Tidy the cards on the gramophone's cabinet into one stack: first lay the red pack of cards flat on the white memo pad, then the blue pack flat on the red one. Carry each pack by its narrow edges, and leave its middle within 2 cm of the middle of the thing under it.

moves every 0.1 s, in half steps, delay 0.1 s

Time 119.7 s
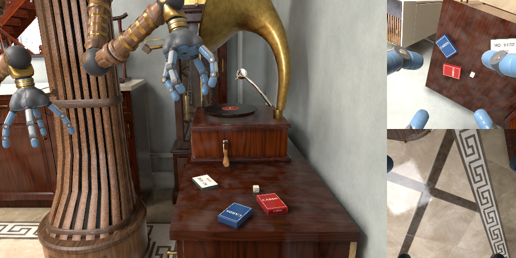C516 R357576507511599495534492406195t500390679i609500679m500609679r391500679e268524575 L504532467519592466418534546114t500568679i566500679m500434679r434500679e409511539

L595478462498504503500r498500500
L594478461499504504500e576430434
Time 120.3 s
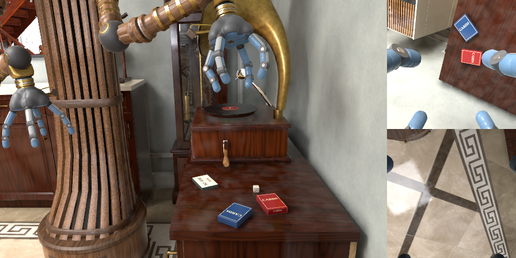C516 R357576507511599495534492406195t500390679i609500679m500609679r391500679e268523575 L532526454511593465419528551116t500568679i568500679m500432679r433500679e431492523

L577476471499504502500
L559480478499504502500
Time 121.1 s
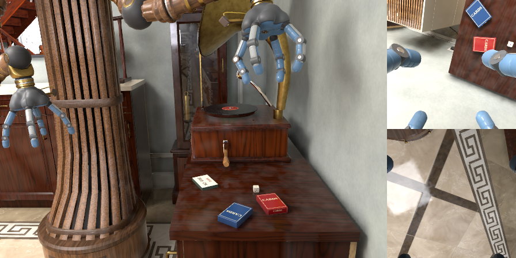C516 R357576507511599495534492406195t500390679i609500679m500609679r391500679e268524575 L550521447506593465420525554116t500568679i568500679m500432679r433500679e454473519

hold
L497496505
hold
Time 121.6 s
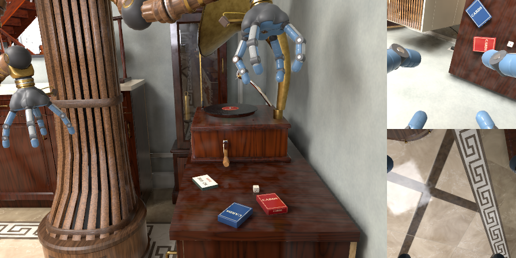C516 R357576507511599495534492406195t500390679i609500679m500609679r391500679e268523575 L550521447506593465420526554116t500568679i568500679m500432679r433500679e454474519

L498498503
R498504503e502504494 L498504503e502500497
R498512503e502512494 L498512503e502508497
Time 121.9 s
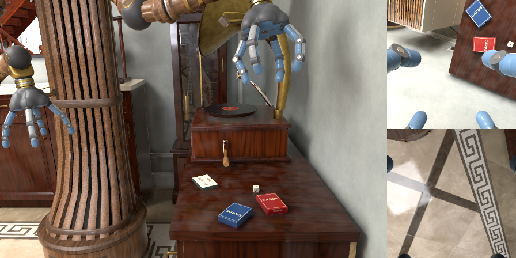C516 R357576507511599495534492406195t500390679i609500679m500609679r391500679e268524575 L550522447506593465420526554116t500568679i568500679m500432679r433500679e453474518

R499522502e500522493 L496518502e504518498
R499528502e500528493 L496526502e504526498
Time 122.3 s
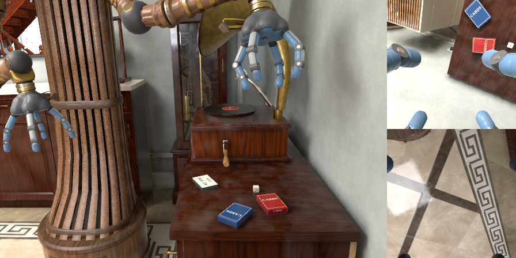C516 R357582507511599495534492406195t500390679i609500679m500609679r391500679e268530575 L550527447506593465420525554116t500568679i568500679m500432679r433500679e453480518

R499550502e502542497 L498548503e504542501
R499550502e502542497 L498548503e504542501
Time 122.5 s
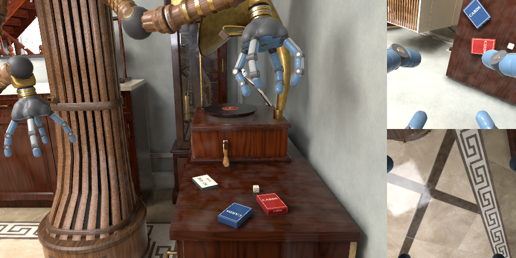C516 R357586507511599495534492406195t500390679i609500679m500609679r391500679e268533575 L550531447506593465420525554116t500568679i568500679m500432679r433500679e453483518

R498546503e501540496 L498544503e504540501
R498540503e501538496 L498538503e504538501
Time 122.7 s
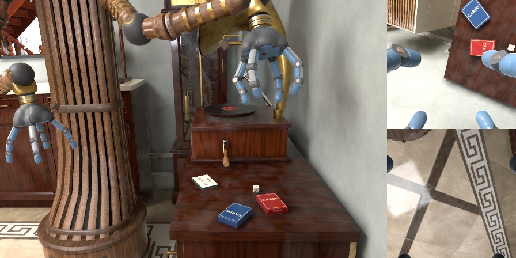C516 R357591507511599495534492406195t500390679i609500679m500609679r391500679e269538575 L550537447506593465420525554116t500568679i568500679m500432679r433500679e453488518

R498536503e502538494 L496534502e504536501
R499538502e500538493 L498534503e506536499
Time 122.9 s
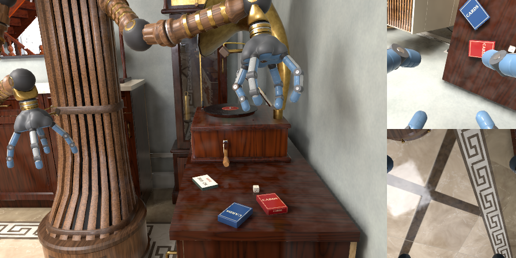C516 R357597507511599495534492406195t500390679i609500679m500609679r391500679e269544575 L550543447506593465420525554116t500568679i568500679m500432679r433500679e453495519

R499540502e500540493 L499538502e506536499
R499542502e501540496 L499540502e504538501
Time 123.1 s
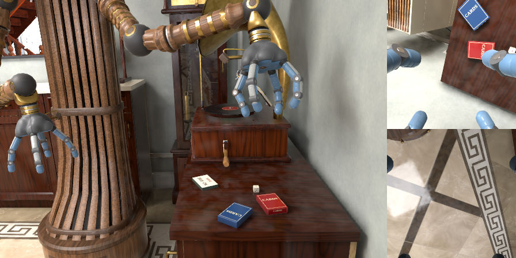C516 R357600507511599495534492406195t500390679i609500679m500609679r391500679e269547575 L550546447506593465420525554116t500568679i568500679m500432679r433500679e453497519

R498540503e501540496 L498538503e504538501
R498538503e499538494 L498534503e504538501
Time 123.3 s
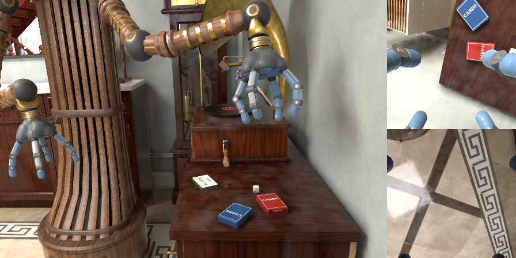C516 R357605507511599495534492406195t500390679i609500679m500609679r391500679e269551575 L550551447506593465420525554116t500568679i568500679m500432679r433500679e453501519

R498540503e501538496 L498538503e504538501
R497538500e502538494 L498538503e504536501
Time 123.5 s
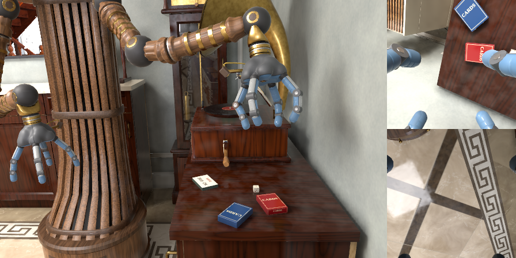C516 R357611507511599495534492406195t500390679i609500679m500609679r391500679e269558575 L550556447506593465420526554116t500568679i568500679m500432679r433500679e453508519

R499538502e502538494 L498536503e503536500
R499536502e500538493 L499534502e504536498
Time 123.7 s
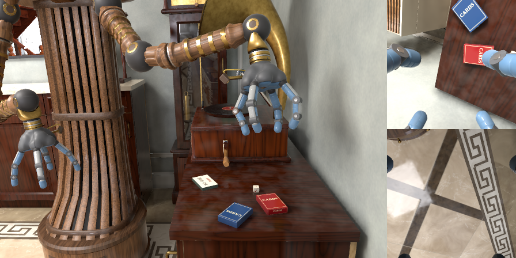C516 R357615507511599495534492406195t500390679i609500679m500609679r391500679e269562575 L550561447506593465420525554116t500568679i568500679m500432679r433500679e453512519

R498540503e501540496 L497538500e504538501
R499538502e501540496 L496536502e504538501
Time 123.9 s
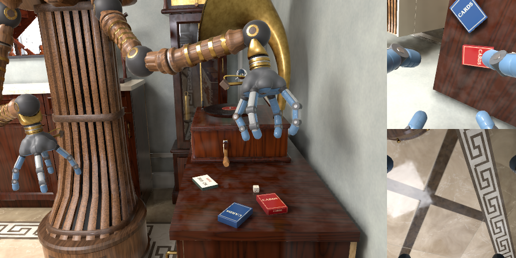C516 R357618507511599495534492406195t500390679i609500679m500609679r391500679e269564575 L550564447506593465420526554116t500568679i568500679m500432679r433500679e453515519

R499540502e501538496 L498538503e503538500
R499538502e499538494 L498536503e503536500
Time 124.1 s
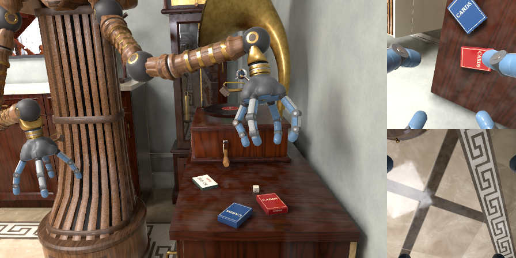C516 R357623507511599495534492406195t500390679i609500679m500609679r391500679e269569575 L550568447506593465420525554116t500568679i568500679m500432679r433500679e453519519

R496538502e499538494 L498536503e504536501
R498538503e501538496 L499536502e504536501
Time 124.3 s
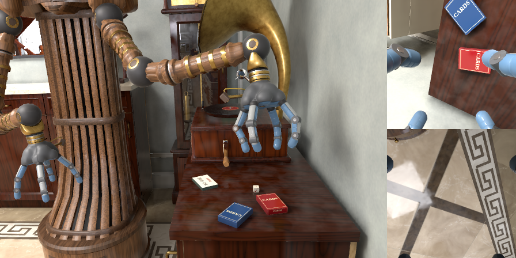C516 R357627507511599495534492406195t500390679i609500679m500609679r391500679e269573575 L550573447506593465420526554116t500568679i568500679m500432679r433500679e453524519

R499538502e501538496 L499536502e504536501
R499540502e501538496 L498538503e504536501
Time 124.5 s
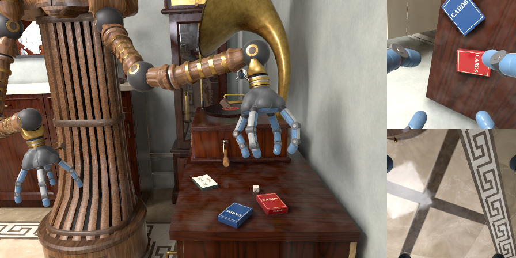C516 R357632507511599495534492406195t500390679i609500679m500609679r391500679e268578575 L550577447506593465420526554116t500568679i568500679m500432679r433500679e453528519

R499538502e501538496 L498536503e504536501
R499536502e501538496 L499534502e503536500
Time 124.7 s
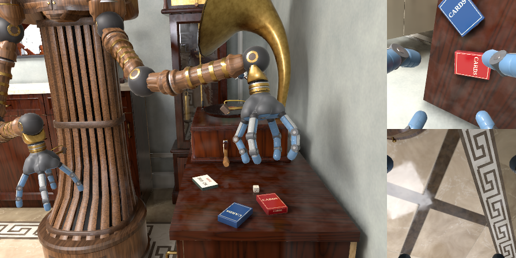C516 R357637507511599495534492406195t500390679i609500679m500609679r391500679e269584575 L550583447506593465420525554116t500568679i568500679m500432679r433500679e453534519

R499536502e499538494 L499534502e504536498
R499540502e499540494 L496538502e504538501
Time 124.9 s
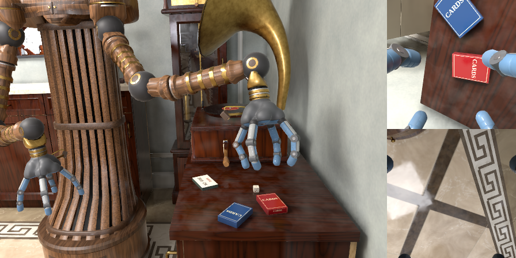C516 R357640507511599495534492406195t500390679i609500679m500609679r391500679e269586575 L550586447506593465420526554116t500568679i568500679m500432679r433500679e453536519

R499538502e501540496 L496536502e504538501
R498532503e499538494 L499530502e504536498
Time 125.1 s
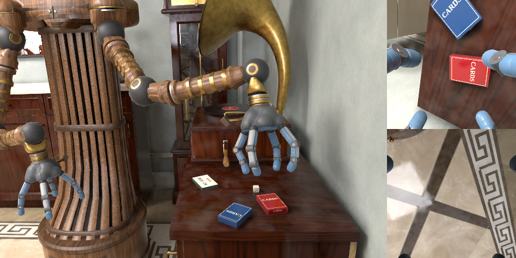C516 R357646507511599495534492406195t500390679i609500679m500609679r391500679e269593575 L549591447506593465420525554116t500568679i568500679m500432679r433500679e453543519

R498524503e499534492 L499522502e504530498
R497516500e500522493 L498514503e504518498
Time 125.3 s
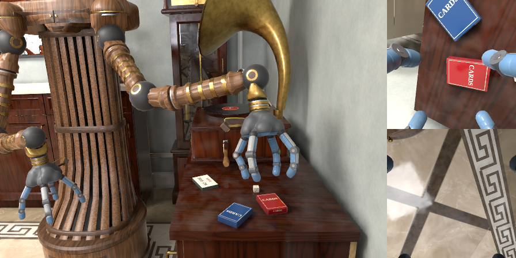C516 R357648508511599495534492406195t500390679i609500679m500609679r391500679e268595575 L550594447506593465420526554116t500568679i568500679m500432679r433500679e453545518

R497508500e501508496 L498504503e504506501
hold
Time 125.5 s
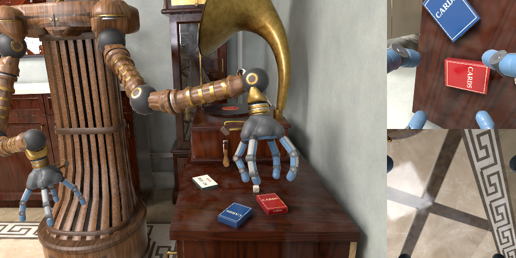C516 R357651507511599495534492406195t500390679i609500679m500609679r391500679e268598574 L550596447506593465420526554116t500568679i568500679m500432679r433500679e453548518

R499500502
hold
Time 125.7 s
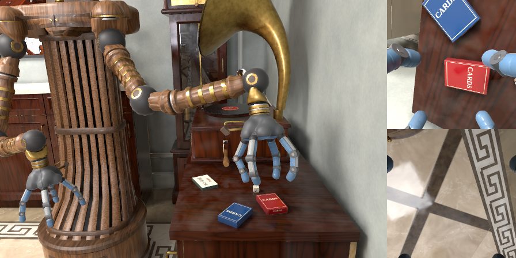C516 R357651507511599495534492406195t500390679i609500679m500609679r391500679e268598574 L550596447506593465420526554116t500568679i568500679m500432679r433500679e453548518

hold
L500500500t500499500i499500500m500501500r501500500
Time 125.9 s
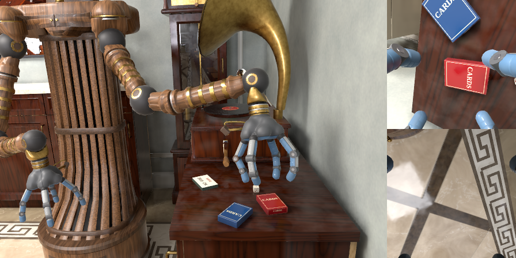C516 R357651507511599495534492406195t500390679i609500679m500609679r391500679e268598574 L550596447506593465420526554116t500568679i568500679m500432679r433500679e453548518

L505506489
L512514479t500496499i494500499m500506499r506500499
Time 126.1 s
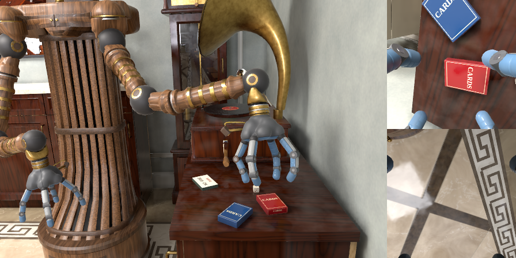C516 R357651507511599495534492406195t500390679i609500679m500609679r391500679e268598574 L550597446506593465420525554115t500567679i567500679m500433679r433500679e454547518

L520530468t500498500i498500500m500502500r502500500
L521542463t500498500i497500500m500503500r503500500
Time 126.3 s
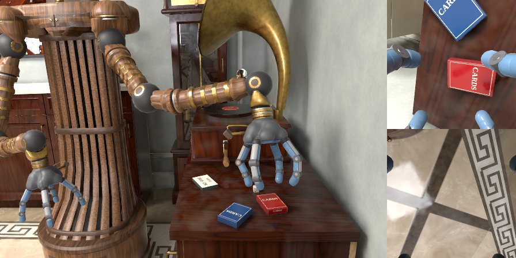C516 R357651507511599495534492406195t500390679i609500679m500609679r391500679e268598574 L552600442506593465420525554110t500565678i564500679m500436678r436500678e458544519

L515546476t500495500i493500500m500507500r507500500
L505542493t500499500i498500500m500502500r502500500
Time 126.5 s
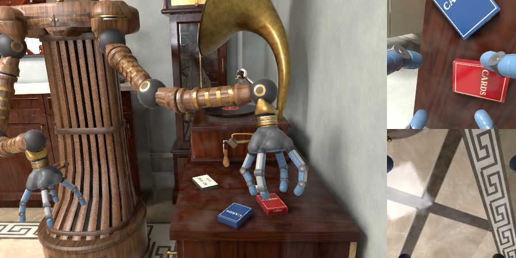C516 R357651507511599495534492406195t500390679i609500679m500609679r391500679e268598574 L555606439505594465420525554108t500564679i563500679m500437679r437500679e462542520

L499532502498500499500t500499500i501500500m500499500r499500500
L498520503t500498500i498500500m500502500r502500500
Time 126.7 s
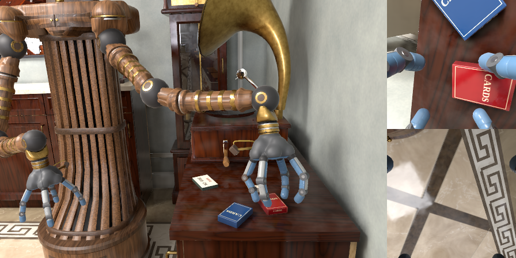C516 R357651507511599495534492406195t500390679i609500679m500609679r391500679e268598574 L555610439505594465420525554105t500563679i561500679m500439679r439500679e463543521

L498510503t500492500i491500500m500508500r508500500
Lt500488500i488500500m500512500r512500500
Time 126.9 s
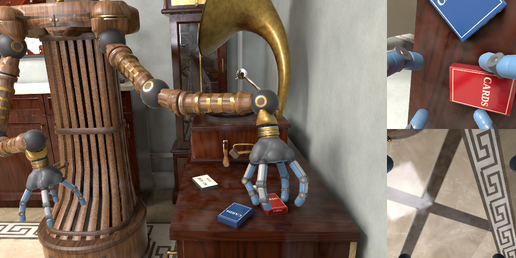C516 R357651507511599495534492406195t500390679i609500679m500609679r391500679e268598575 L555611439505593465420525554104t500562679i561500679m500439679r439500679e463543521

L499498502t500488500i488500500m500512500r512500500
L497498500t500501500i488500500m500512500r499500500
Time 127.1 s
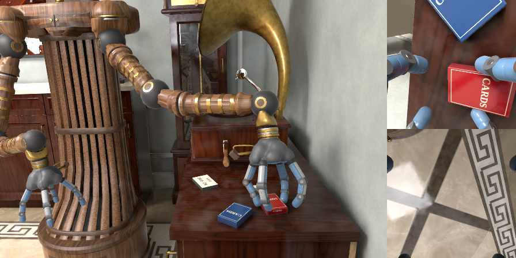C516 R357651507511599495534492406195t500390679i609500679m500609679r391500679e268598574 L555612439506593465420525554089t500555679i553500679m500446679r445499679e463543521

L498498503i488500500m500511500
L498500503i489500500m500511500
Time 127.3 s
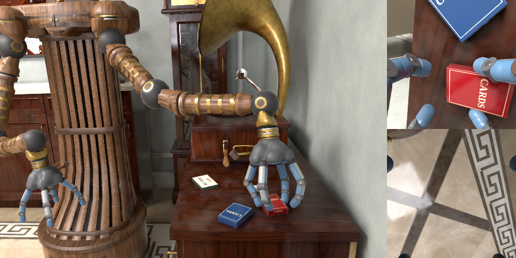C516 R357651507511599495534492406195t500390679i609500679m500609679r391500679e268598574 L555612439506593465420525554082t500556679i545500679m500455679r444498679e463543521

Lt500493499i499500499m500501499r507502499
L496500502t500489499i498500498m500502498r513501498
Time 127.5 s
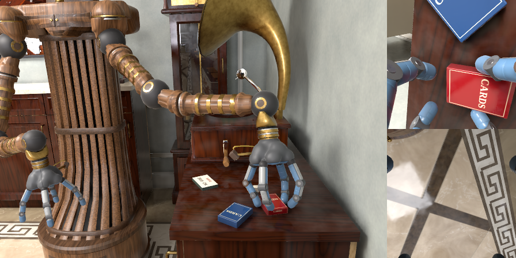C516 R357651507511599495534492406195t500390679i609500679m500609679r391500679e268598574 L555613439506593465420525554077t500556679i540500679m500459679r444499679e463543521

Lt500487498i496500497m500504497r516501497
hold
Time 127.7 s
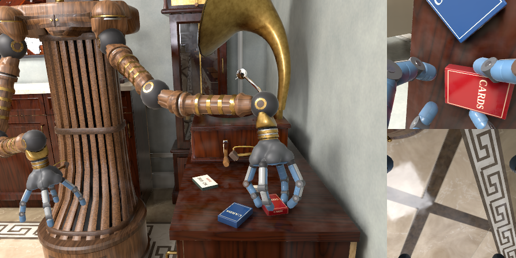C516 R357651507511599495534492406195t500390679i609500679m500609679r391500679e268598574 L555613439506593465420525554074t500552679i541500678m500459677r447497679e463544521

L499496502i496500498r513506497
Lr512508497
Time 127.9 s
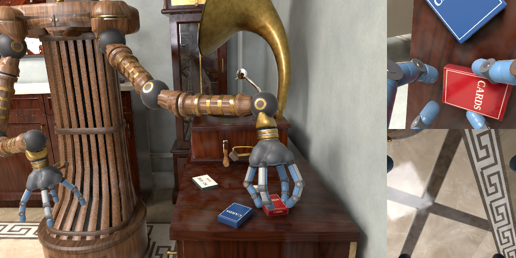C516 R357651507511599495534492406195t500390679i609500679m500609679r391500679e268598574 L555613439506593465420525554069t500551679i537500676m500463676r449494678e463544521

L498492503r511509497
L498478503
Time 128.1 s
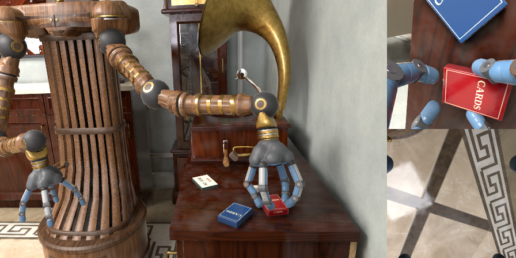C516 R357651507511599495534492406195t500390679i609500679m500609679r391500679e268598574 L555613439506593465420525554068t500551679i536500675m500463676r449494678e463544521

L497458505
L486436512500498500500
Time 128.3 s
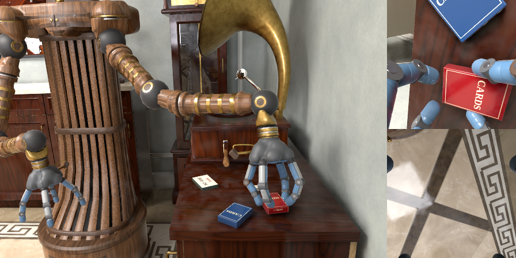C516 R357651507511599495534492406195t500390679i609500679m500609679r391500679e268598574 L555609439506593465420525554068t500551679i536500675m500463676r449495678e462543521

L475420524500496500500
L460418536500494500500r511510497e446518479
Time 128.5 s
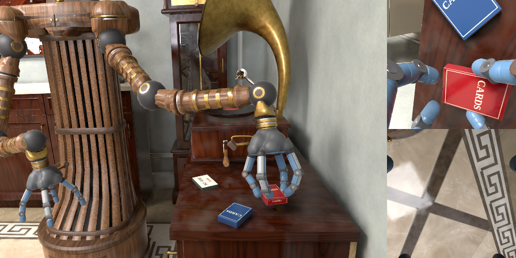C516 R357651507511599495534492406195t500390679i609500679m500609679r391500679e268598574 L553603441506593464419526553068t500551679i536500675m500463676r449495678e460544520

L449426547502492501500
L438436557502488501500
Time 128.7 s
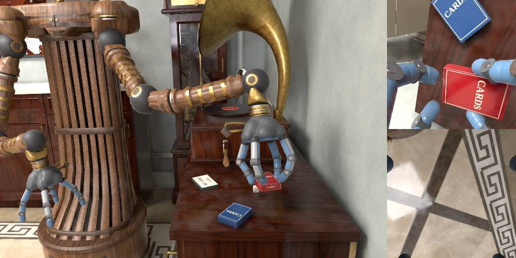C516 R357651507511599495534492406195t500390679i609500679m500609679r391500679e268598574 L548594445507593464418526551068t500551679i536500675m500463676r449495678e454547518

L433444563502486501500
L427456568503486502500
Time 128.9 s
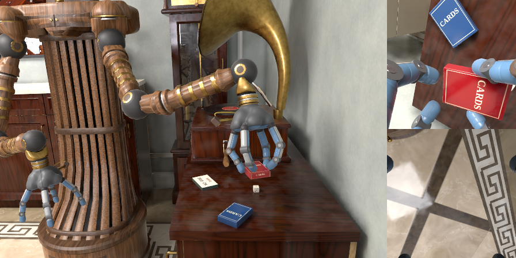C516 R357651507511599495534492406195t500390679i609500679m500609679r391500679e268598574 L542587451510593464416527546068t500551679i536500675m500463676r449495678e446551516

L423468571503488502500
L422480572502486501500r511511497
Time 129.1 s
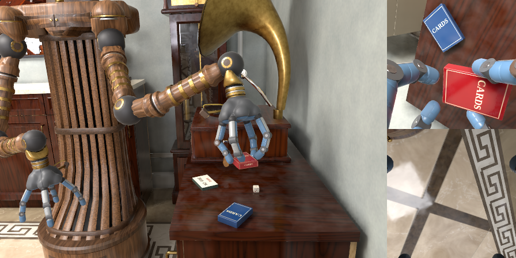C516 R357651507511599495534492406195t500390679i609500679m500609679r391500679e268598574 L532582461512593465413527541068t500551679i536500675m500463676r449495678e434560518

L421488574503486502500
L427496568502486504500e443540518
